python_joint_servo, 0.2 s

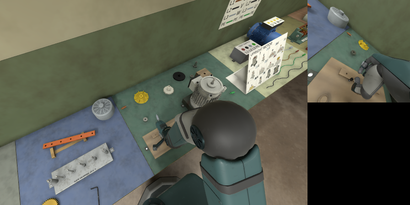R joints -76 41 130 -28 0, 156 448 833, 0 0 -100, 24 97 0, 5, tips 17 32 107, 18 62 108, 7 43 74. Torso joints 671. Base. Head 58 58. Camera -24 232 1609, 28 45 -85, 85 -53 0
arm.servo_j([-1.327, 0.720, 2.267, -0.493, -0.001])
arm.gripper.move(0.005)
arm.move_thumb(0.017, 0.032, 0.107)
arm.move_index(0.018, 0.062, 0.108)
arm.move_middle(0.007, 0.043, 0.074)
torso.move(0.671)
base.move(0.000, 0.000, 0.000)
head.move(1.014, 1.012)

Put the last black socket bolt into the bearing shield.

arm.servo_j([-1.328, 0.730, 2.263, -0.499, -0.001])
arm.move_thumb(0.017, 0.033, 0.107)
arm.move_middle(0.007, 0.044, 0.073)
head.move(1.012, 1.011)
